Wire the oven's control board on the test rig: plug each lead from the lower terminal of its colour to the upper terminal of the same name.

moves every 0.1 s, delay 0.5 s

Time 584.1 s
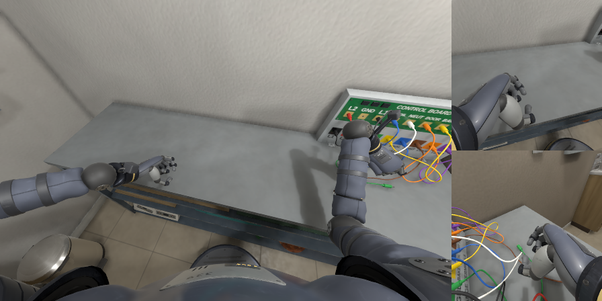C552 R649620323562575524537499407013t517527606i517567608m506543574r490540566l479539560e586621269 L452626318557582492485500401013t517473607i517433607m507456574r490460566l478461560e364558250 E498552

R510515500e494494511
R506507500e496498505
hold
hold
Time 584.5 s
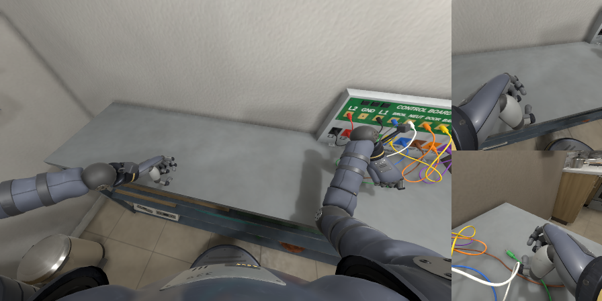C552 R655630316560579509515500401013t517527606i517567608m506543574r490540566l479539560e579619276 L452626318557582492485500401013t517473607i517433607m507456574r490460566l478461560e364558251 E498552

hold
hold
E498500
E481497
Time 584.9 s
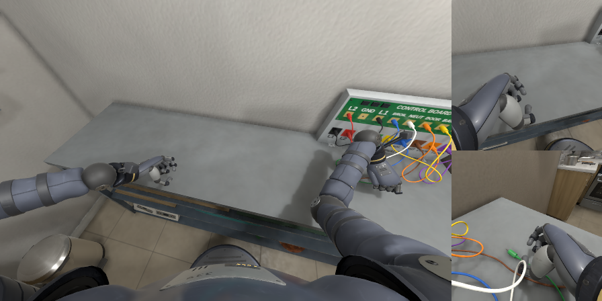C552 R660638315557582504508500400013t517527606i517567608m506543574r490540566l479539560e577616282 L452626318557582492485500401013t517473607i517433607m507456574r490460566l478461560e364558250 E498552

E452491
E420485
E399481
E397481
E416485
hold
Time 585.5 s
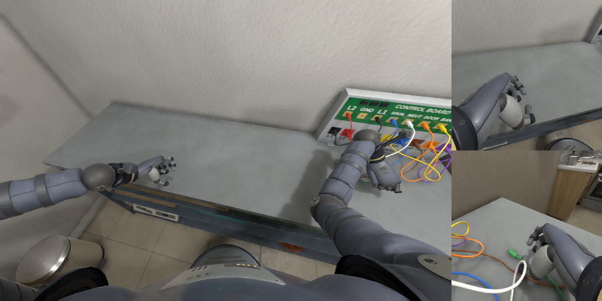C552 R659638318557582505509500400013t517527606i517567608m506543574r490540566l479539560e576616283 L451626317557582492487500401013t517473607i517433607m507456574r490460566l478461560e364558248 E497552

hold
hold
hold
hold
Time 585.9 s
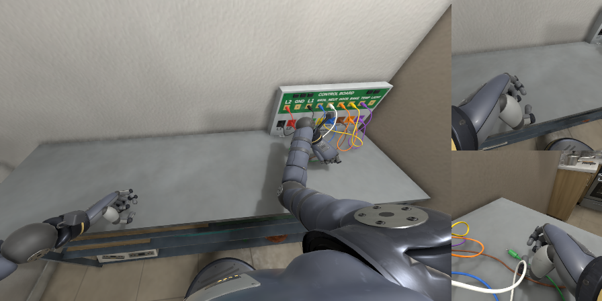C548 R623639362552582523540500408013t517527606i517567608m506543574r490540566l479539560e556617303 L426628297556582510518500402013t517473607i517433607m507456574r490460566l478461560e364559204 E479548

hold
hold
R504508504500501500500
R508515509500503500500
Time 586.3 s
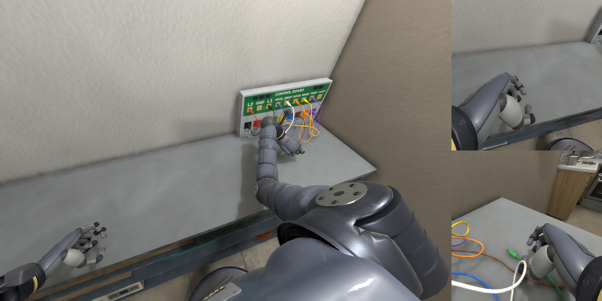C546 R590640386546582534560500420013t517527606i517567608m506543574r490540566l479539560e537618313 L412628277553582523540500408013t517473607i517433607m507456574r490460566l478461560e374560173 E466546

R511517511
R511516511500501500500
R510513508
R508512505
R505510503
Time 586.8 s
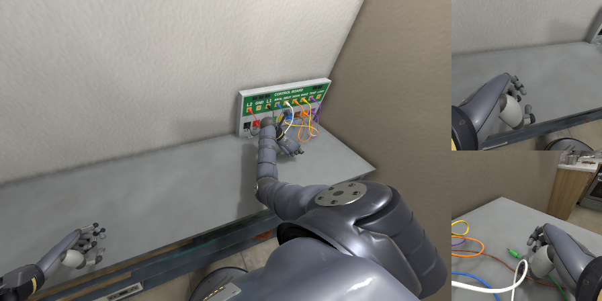C546 R590642387546582534559500419013t517527606i517567608m506543574r490540566l479539560e537618314 L412628277552582523540500409013t517473607i517433607m507456574r490460566l478461560e374560173 E466546

R503508502
hold
hold
R500501500t500504500i500495500
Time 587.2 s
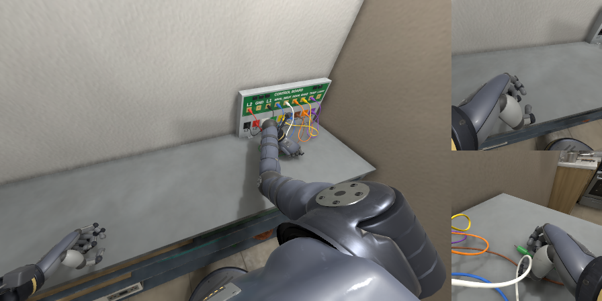C546 R595649391547582533557500418013t517527606i517567608m506543574r490540566l479539560e540615318 L412628277552582523540500409013t517473607i517433607m507456574r490460566l478461560e374560172 E466546

Rt500505500
Ri500495500
Ri501494500
Rt500502500i501494500
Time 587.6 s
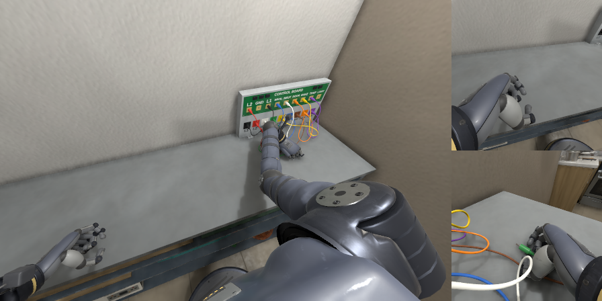C546 R596651392547582533557500418013t517527606i517567608m506543574r490540566l479539560e542614319 L412629277552582523540500409013t517473607i517433607m507456574r490460566l478461560e374560172 E466546

Rt500502500i501494500
Rt500499500i500498499
Rt501503498i501495497m500500499r500500499l500500499
Rt501507497i501492496m500500497r500500497l500500497
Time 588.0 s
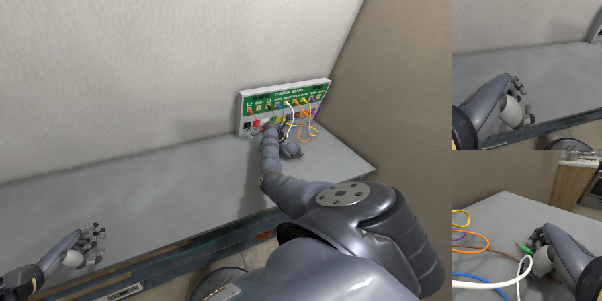C546 R596651392547582533558500418007t517530607i518563608m506543574r490540566l479539560e542614319 L412629277552582523540500409013t517473607i517433607m507456574r490460566l478461560e374560173 E466546

Rt501509496i502491495l501500497
Rm500500497r500500497
Rt500507497i501493496m500500497r500500497l501501498
Ri501492496m500500497l500500498
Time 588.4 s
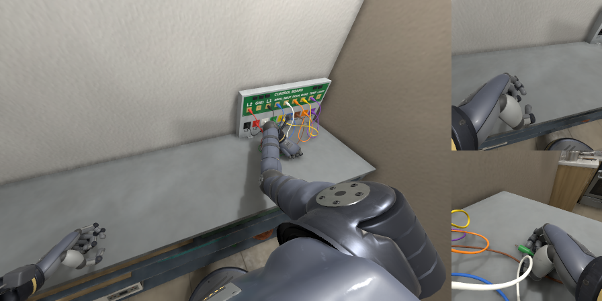C546 R596651392547582533558500418005t517531607i518558608m506543574r490540566l479539560e542614319 L412629277552582523540500409013t517473607i517433607m507456574r490460566l478461560e374560173 E466546

Rt501507497i501491495m500500497r500500497l500500498
Rm500500497r500500497l500500498
Rt501507497m500500497l500501498
R500499500t502512494i503487492m500500497r500501497l500501498
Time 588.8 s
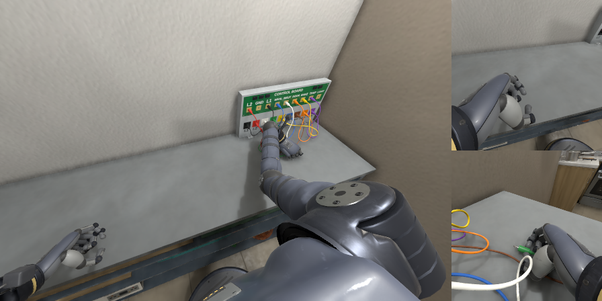C546 R596651392547582533558500418001t518534606i519557608m506543571r490540563l479540557e542614319 L412628277552582523540500409013t517473607i517433607m507456574r490460566l478461560e374560173 E466546

R500496500t502514493i503485491m500501498l500501498
R500492500m500501498
R500489500r499501499l500501499
R500485500i503484491m500501499r499501499
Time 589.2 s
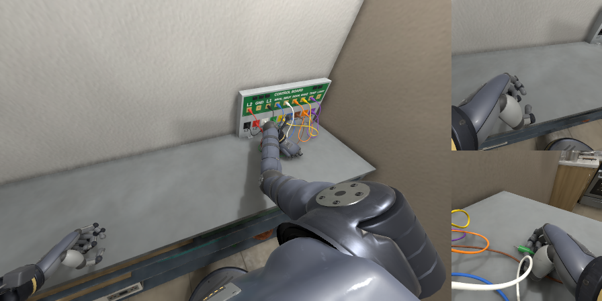C546 R596651392547582533558500418001t517534606i518557608m506543567r491540560l479540554e542614319 L412628277552582523540500409013t517473607i517433607m507456574r490460566l478461560e374560173 E466546

R500483500
R500485501
R500488500
R501492500t502515492i503484490r500501499
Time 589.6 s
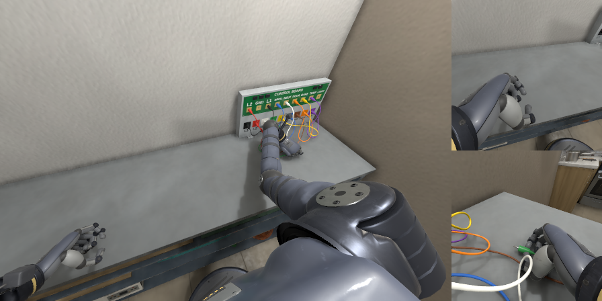C546 R596649392547582533558500418001t517534606i519557609m506544564r491541557l479541552e542614319 L412628277552582523540500409013t517473607i517433607m507456574r490460566l478461560e374560172 E466546

hold
hold
R500500500
hold
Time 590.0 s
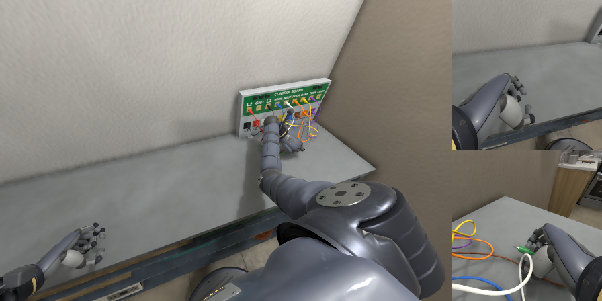C546 R596643392547582533558500418002t517534606i518556609m506545563r490542557l478542551e541613319 L412628277552582523540500409013t517473607i517433607m507456574r490460566l478461560e374560172 E466546

hold
hold
R502497493
R505494486
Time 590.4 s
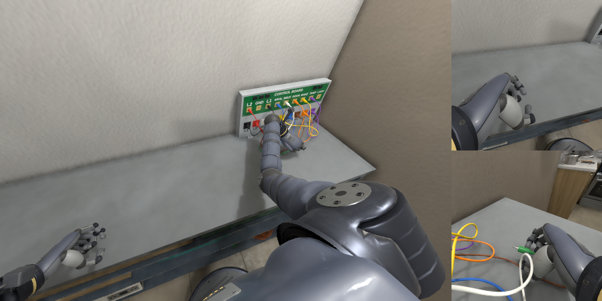C546 R596642392547582533558500418002t517534606i519556609m506545563r490543556l478542551e541613320 L412628277552582523540500409013t517473607i517433607m507456574r490460566l478461560e374560172 E466546

R505488481
R505481478500498500500e491510486
R503472479499492500500e489511485
R500465483499487500500t503517491i503482488
R497460489499484500500t503520488i503480485
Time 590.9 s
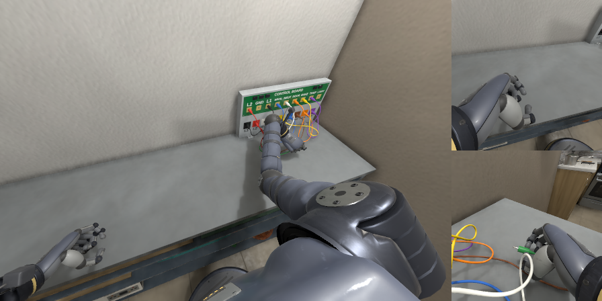C546 R596641390547582533558500418002t517534606i519556609m506545563r490543556l478542551e541614319 L412629277552582523540500409013t517473607i517433607m507456574r490460566l478461560e374560172 E466546

R494459493499482501500t504523486i505478483
R490460497499482501500t505525483i506476480
R486460500499482500500t505527480i506474477e495497503
R483461503499481500500t505530478i507472475e488493508
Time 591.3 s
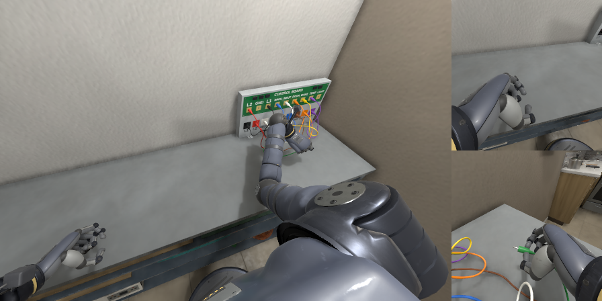C546 R598631382544582536564500423002t517534606i519556609m506545563r490543556l478542551e539619312 L412629277552582523540500409013t517473607i517433607m507456574r490460566l478461560e374560172 E466546

R480464506499481501500
R478466508499481501500t505526482i507474478m500500499r500501499l500500499
R476469511499481500500t504522485i505477482m500501498r500501498l500501498
R473474514499482500500t504518489i505480486m500501497
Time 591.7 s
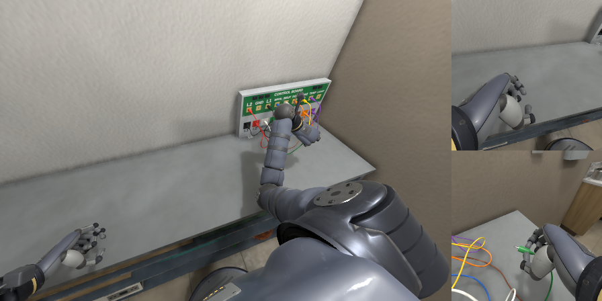C546 R594614380532583545582500442001t517534606i518556609m506545563r490543556l478542551e539621309 L412628277552582523540500409013t517473607i517433607m507456574r490460566l478461560e374560173 E466546

R471479516499482500500t503514491i503484489m500500499
R469485518499481500500
R468492520499481500500m500499501r500500501l500499501
R468499523499481500500e499497503
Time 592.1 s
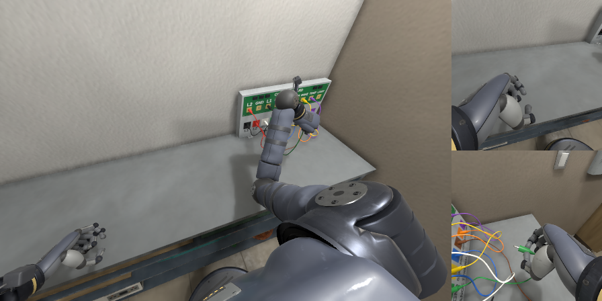C546 R585598382517584551595500468001t516535607i518557609m506545562r490543556l478542551e535618313 L412629277553582523540500409013t517473607i517433607m507456574r490460566l478461560e374560173 E466546

R470506524499481500500t503516491i503482488m500500501e504500501
R473512525499482500500m500500501e501501499
R475517525499484501500t503519488i503480485e498502497
R477521527499489501500t503522486i505478483
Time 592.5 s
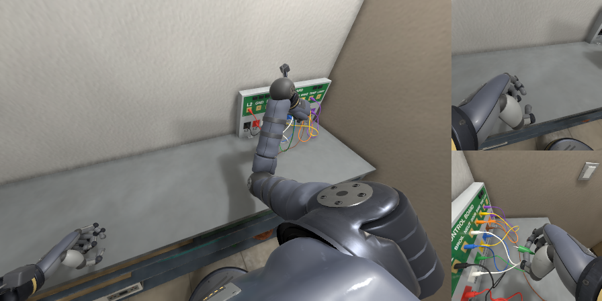C546 R571590390503585552600500495001t517534606i520556609m506546561r490544554l478543549e532614318 L412629277552582523540500409013t517473607i517433607m507456574r490460566l478461560e374560172 E466546

R482524529500494500500t504525483i506476480
R487523528t505527481i506474478e504499502
R491519525t506529478i507472475e506498504
R495514519
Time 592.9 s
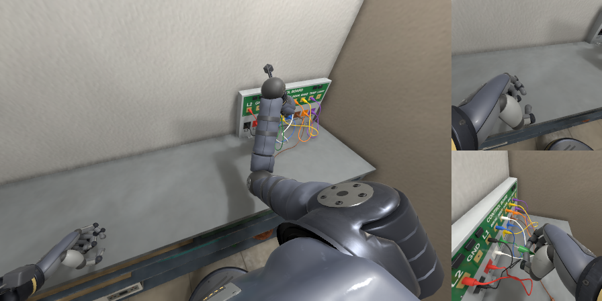C546 R559593399491586550598499519001t517534607i518556609m506545562r490543555l478542550e531613318 L412628277552582523540500409013t517473607i517433607m507456574r490460566l478461560e374560172 E466546

R496510513
R498505506t505527479i507472476
Rt504524483i506475480m500500499r500500499
Rt503520487i505478484m500501498r499501498l500501499
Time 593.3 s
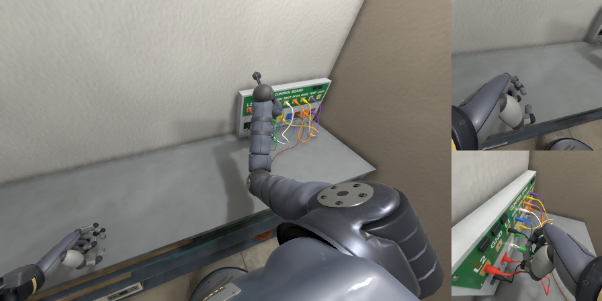C546 R551603412485587548596500530001t516535606i518556609m506545562r490544555l478542550e531613318 L412629277552582523540500409013t517473607i517433607m507456574r490460566l478461560e374560172 E466546

Rt502516491i504482488
R500500500t502514491i503484489m500501500r499500500
Rm500499501r500500501l501499501
hold
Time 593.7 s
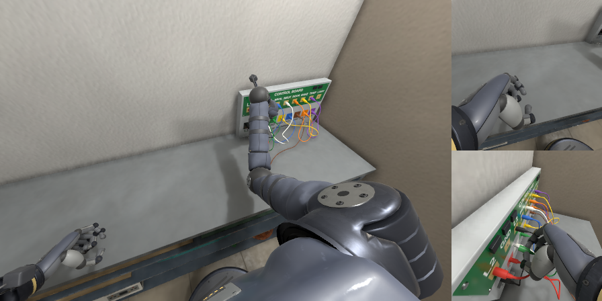C546 R549607417485586548596500529001t517535606i518557609m506545562r490544555l478542550e531612320 L412629277552582523540500409013t517473607i517433607m507456574r490460566l478461560e374560172 E466546

hold
hold
R498501504
R497502507
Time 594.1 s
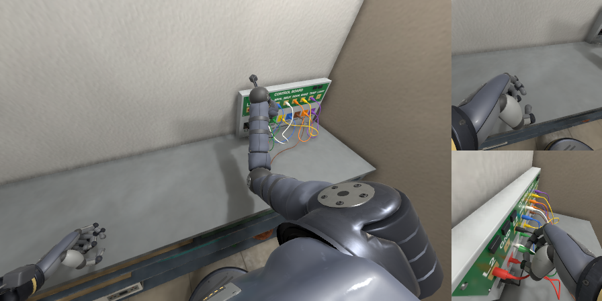C546 R549607417485586548596500529002t517534607i519556609m506546561r489544554l477543549e531612320 L412628277552582523540500409013t517473607i517433607m507456574r490460566l478461560e374560172 E466546

R497501507
R498500506
R499499504
R499499503
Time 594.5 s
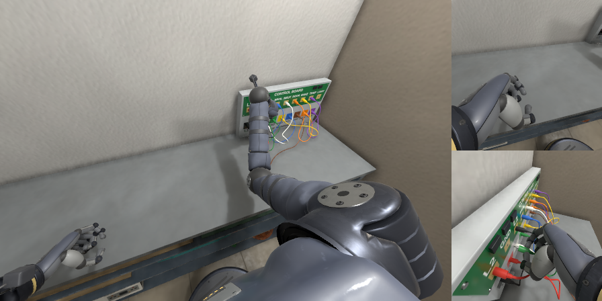C546 R549607417485586548596500529001t517534606i520556609m506545561r490544555l478542550e531612320 L412628277552582523540500409013t517473607i517433607m507456574r490460566l478461560e374560172 E466546

R499500502
R499500502t503516491i503482488m500500501
Rt504519488i504480485
Rt504522486i504478483
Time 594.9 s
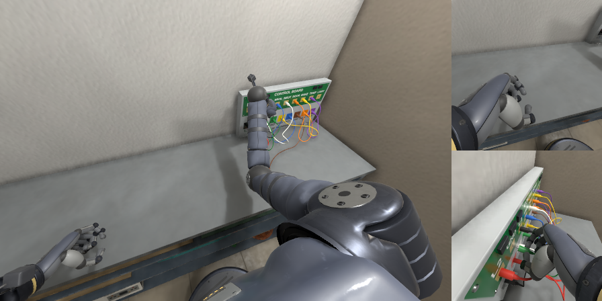C546 R548608420485586548596500529001t517534606i520556609m506545561r490544555l478542550e531610321 L412629277552582523540500409013t517473607i517433607m507456574r490460566l478461560e374560172 E466546

Rt505525483i506476480
Rt506527481i507474478
Rt506529478i507472475
hold
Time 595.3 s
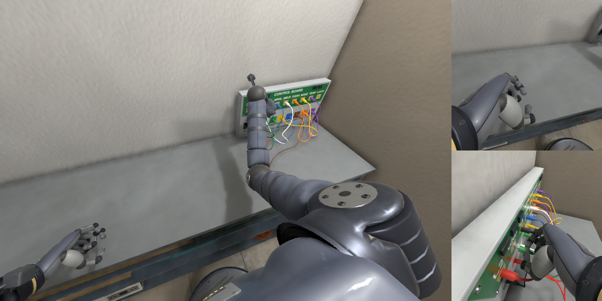C546 R548608421485586548596500529001t516534606i519556609m506545562r490544555l478542550e530610322 L412628277552582523540500409013t517473607i517433607m507456574r490460566l478461560e374560173 E466546

hold
R501500499
R502500497
R502501496t506527480i507472476
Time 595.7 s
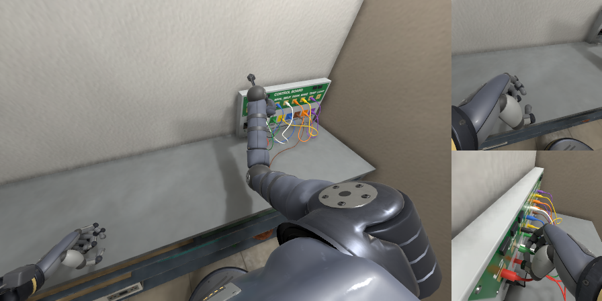C546 R548607421485586548596500529001t516535606i518556609m506545562r490544555l478542550e530610322 L412628277552582523540500409013t517473607i517433607m507456574r490460566l478461560e374560173 E466546

R502500495t505523483i506475480m500501499
Rt504520487i505478484m500501498r500501498l500501499
Rt504516491i504482488
Rt504514492i504483489r500500499
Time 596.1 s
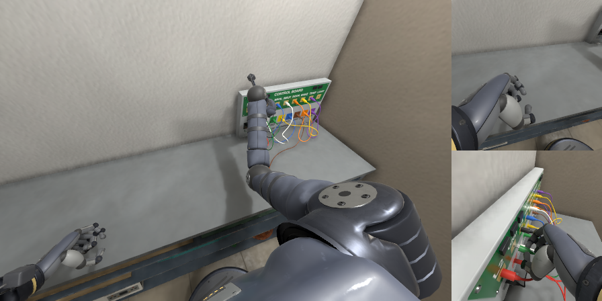C546 R548607420485586548596500529001t516535606i518557609m506545562r490544555l478542550e531610321 L412628277552582523540500409013t517473607i517433607m507456574r490460566l478461560e374560173 E466546

Rm500499501r500500501l501499501
hold
hold
hold
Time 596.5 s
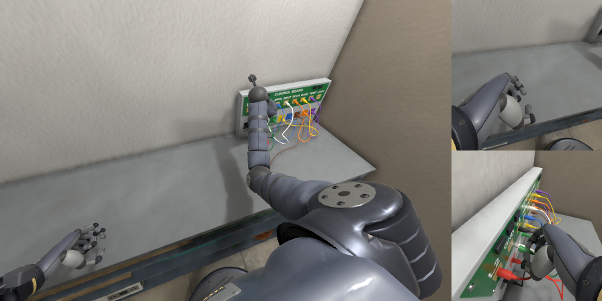C546 R548607419485586548596500529001t516535607i518557609m506546561r490544554l477543550e531611321 L412628277552582523540500409013t517473607i517433607m507456574r490460566l478461560e374560173 E466546

hold
R499501501
R498502502
R498501502
R499500502
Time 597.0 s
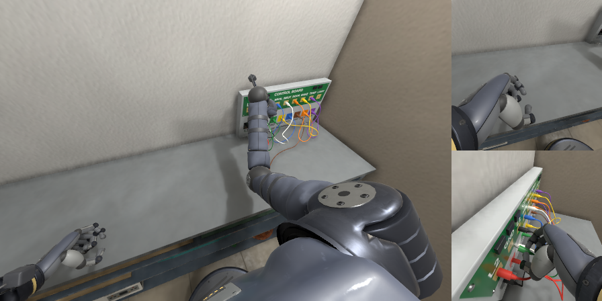C546 R548608419485586548596500529001t517534607i518556609m506545562r490544555l478542550e531611321 L412628277552582523540500409013t517473607i517433607m507456574r490460566l478461560e374560173 E466546

R499500502
R499500503
Rt502516491m500500501r500499500
R500499502
hold
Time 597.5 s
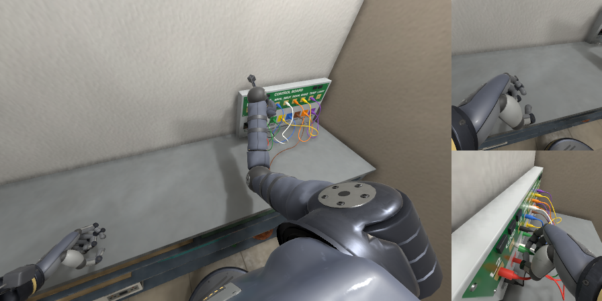C546 R548608420485586548596500529001t517534607i518556609m506545562r490544555l478542550e531611321 L412629277552582523540500409013t517473607i517433607m507456574r490460566l478461560e374560172 E466546

hold
R499500500
hold
hold
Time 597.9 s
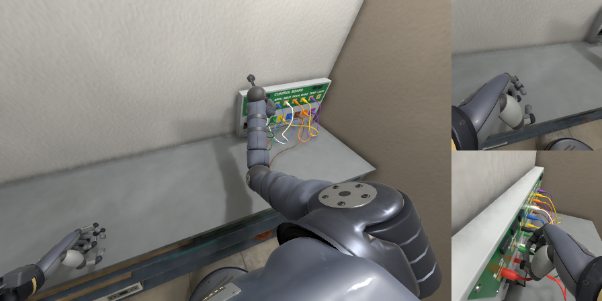C546 R547608421485586548596500529001t517534607i518556609m506545562r490544555l478542550e530610321 L412629277552582523540500409013t517473607i517433607m507456574r490460566l478461560e374560172 E466546

R500499501500499500500t501515492i503485490
R500498502500498500500t501513493i503486491
R499497503500497500500i503487492
R498497504t502514492i503485490
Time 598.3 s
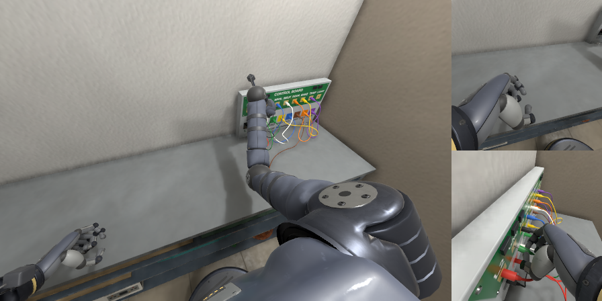C546 R547608421485586548596500529001t517534607i518556609m506545563r490543555l478542551e530610321 L412628277552582523540500409013t517473607i517433607m507456574r490460566l478461560e374560172 E466546

R498497506t503515491i504484489
R497498507500500500500t503517491i504482488
R496499507500502500500t503518489i504481486
R495499507t504520488i505479485
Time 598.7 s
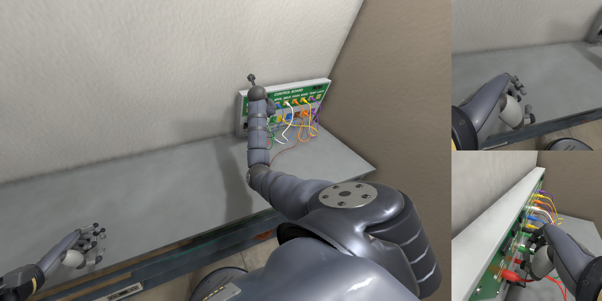C546 R547608421484586548595500531001t516534607i519556609m506545563r490543555l478542551e530610322 L412628277552582523540500409013t517473607i517433607m507456574r490460566l478461560e374560173 E466546

R495500508500502500500i505479484
R495501509
R494501509
R495501508
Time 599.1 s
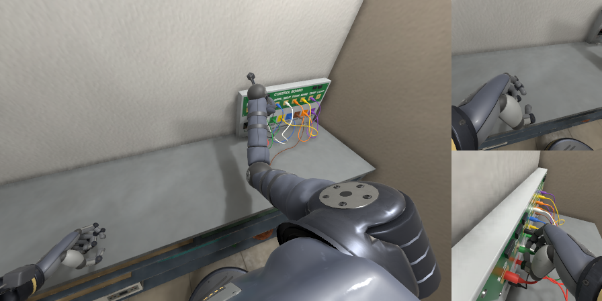C546 R547607423484587547595500532001t516534606i518556609m506545563r490543555l478542551e530608323 L412628277552582523540500409013t517473607i517433607m507456574r490460566l478461560e374560173 E466546

R496501506501500500500
hold
hold
hold
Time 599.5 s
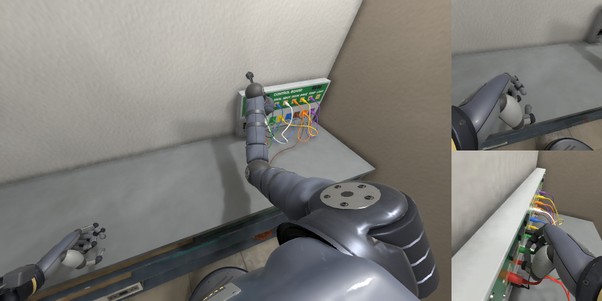C546 R546607425485587548596500529001t514535606i518557609m506545563r490543555l478542551e529607325 L412628277552582523540500409013t517473607i517433607m507456574r490460566l478461560e373560173 E466546

hold
Rt505517490i504481487
Rt505515492i504483489
Rt505514493i503484490
Rt505513494i503485491
